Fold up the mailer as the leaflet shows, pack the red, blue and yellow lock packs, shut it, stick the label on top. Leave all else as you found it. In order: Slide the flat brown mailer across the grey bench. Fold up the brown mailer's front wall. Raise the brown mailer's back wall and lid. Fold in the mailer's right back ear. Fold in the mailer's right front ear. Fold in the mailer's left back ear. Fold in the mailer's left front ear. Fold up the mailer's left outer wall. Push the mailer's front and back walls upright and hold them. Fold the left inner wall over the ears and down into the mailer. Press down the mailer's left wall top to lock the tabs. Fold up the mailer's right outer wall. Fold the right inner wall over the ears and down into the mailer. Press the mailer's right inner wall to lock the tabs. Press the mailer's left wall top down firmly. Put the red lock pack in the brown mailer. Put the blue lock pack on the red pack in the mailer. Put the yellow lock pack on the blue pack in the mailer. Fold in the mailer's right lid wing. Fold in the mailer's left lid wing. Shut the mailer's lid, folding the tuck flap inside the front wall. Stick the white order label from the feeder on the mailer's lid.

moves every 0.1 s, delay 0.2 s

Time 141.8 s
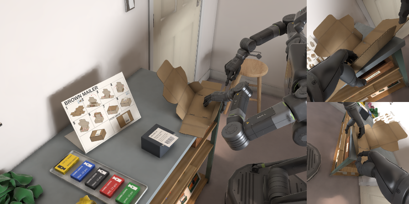C537 R616751646500600500419500441000t533578595i529610622m505540564r490538559l478538554e702682693 L584762595483598511581520444074t515497624i521409625m504409625r487409622l472409609e588729500

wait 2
R498507488500499500500
R496513478500497501500 Lm501510500
R492513477
R486507487500497501500
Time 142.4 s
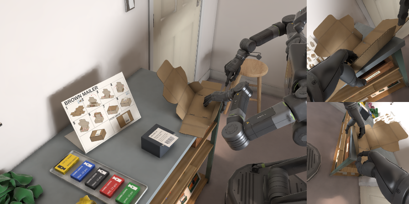C537 R615754641499600500421499439000t533578595i529610622m505540564r490538559l478538554e700686694 L584762595483598511581520444074t515497624i521409625m504409625r487409622l472409609e588729500

R480499498500495501500
R475493506500492500500i500501499
R473490507500491500500
R471490503500490500500i500501499
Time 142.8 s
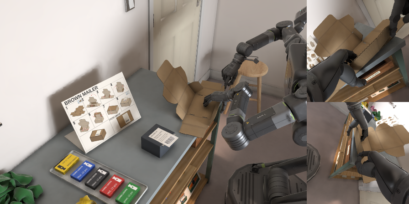C537 R607754641499600499426499433000t533578595i529610622m505540564r490538559l478538554e693694694 L583762595483598511581520444073t515497624i521409625m504409625r487409622l472409609e588729500

R471491497500489500500
R471492492500488500500e466520496
R473495487500488500500e464519494 Lm500510501
R475497483500488500500
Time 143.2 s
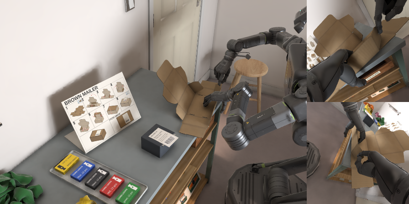C537 R598751641499600499435499424000t533578595i529608622m505540564r490538559l478538554e682703693 L583762595483598511581520444073t515497624i521409625m504409625r487409622l472409609e588729500

R479502479500488500500
R483505476500488500500
R490509473500489500500i500503499
R497511472500491500500i500503499
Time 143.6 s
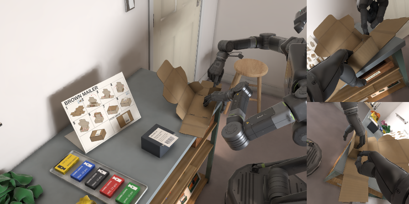C537 R589751633499600498448498414000t533578595i529608622m505540564r490538559l478538554e668710690 L583762595483598511581520444073t515497624i521409625m504409625r487409622l472409609e588729500

R505511474500494500500
R510509479
R503501496500500501500
R494492515500503500500 Lm500509500
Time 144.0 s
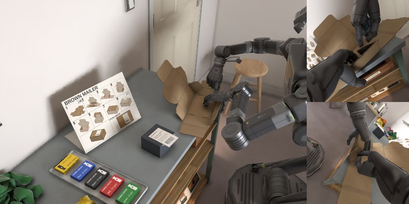C537 R590756623500600498457498410000t533578595i528611621m505540564r490538559l478538554e663714687 L583762595483598511581520444073t515497624i521409625m504409625r487409622l472409609e588729500

R494486529500507500500
R504486532500511500500 L503504497e498497500
R515488530501514500500i501499501 L508486495e495491503
R521490526501514500500i500499501 L512464494e491485507
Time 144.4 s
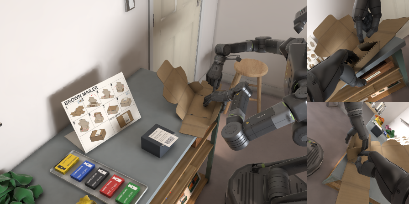C537 R590752634499600498447498415000t533578595i529611621m505540564r490538559l478538554e668711689 L584762595484598511581519444073t515497624i521409625m504410625r487409622l472409609e588729500

R517486516500510500500 L509444496m500501500e487479512
R509481506i500499500 L503441496500501499500m500494500e485474512
R501476500500501500500 L492449491499506499500m500492500
R499475498 L482460483499511499500
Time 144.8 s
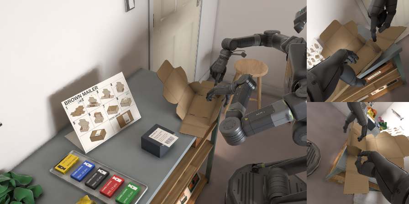C537 R595747640499600498438498422000t533578595i529610622m505540564r490538559l478538554e678704693 L587745594486598510581518444070t515497624i521409625m504415625r487409622l472409609e583722503

R497476495 L474475476499516499500
R496478491500498500500 L472488473499519499500
R493482488 L469495471499521499500
R490486485501497500500 L469496471500520499500
